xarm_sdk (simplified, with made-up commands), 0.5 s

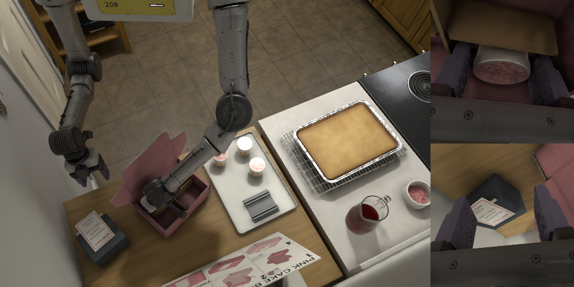R 434 -159 161, 23 23 -95, -27 95 17, 66. L 466 20 53, -21 -23 -95, 75 -66 0, 66. Base. Camera 888 240 1242, -48 -2 -88, -3 100 0
right.set_servo_cartesian([433.7, -159.1, 161.1, 170.0, 16.2, -166.8])
right.set_gripper_position(593)
left.set_servo_cartesian([465.6, 20.1, 52.6, -179.8, 18.1, 48.4])
left.set_gripper_position(601)
base.move(0.0, 0.0, 0.0)

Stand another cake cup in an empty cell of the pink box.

right.set_servo_cartesian([433.9, -158.9, 161.2, 170.1, 16.1, -166.7])
left.set_servo_cartesian([429.7, 65.1, 114.2, -179.9, 18.0, 48.3])
base.move(-0.2, -0.2, 0.0)
